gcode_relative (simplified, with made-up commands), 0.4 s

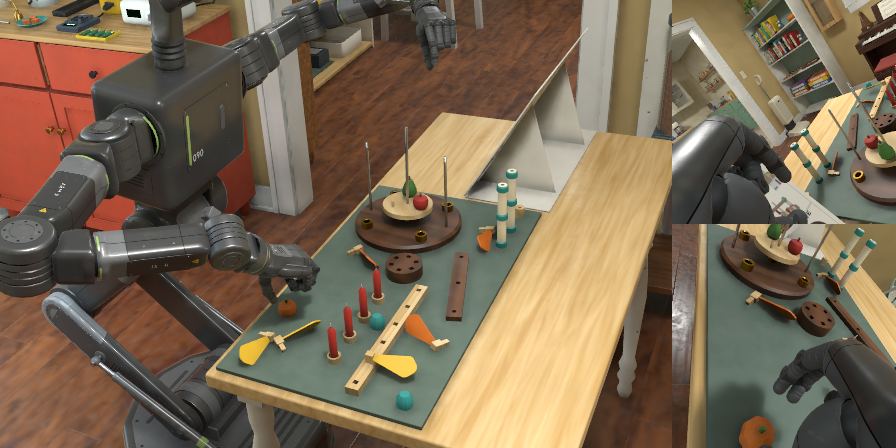R 372 -198 66, -13 18 -98, 52 85 9, 45, tips 15 17 124, 24 77 125, 6 77 125, -10 40 66, -22 40 59. L 401 451 261, 25 -46 -85, -55 66 -52, 15, tips 15 -26 124, 16 -68 125, 6 -44 74, -10 -40 66, -21 -39 60. Base. Camera 1084 -1247 955, -42 74 -52, 89 45 -8

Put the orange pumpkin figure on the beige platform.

T1 G91 G1 X-0.9 Y-2.1 Z-5.4 A-0.1 B0.1 C0.4 S45.4
T2 G91 G1 X0.5 Y0.4 Z-0.4 A0.0 B0.0 C0.0 S14.4
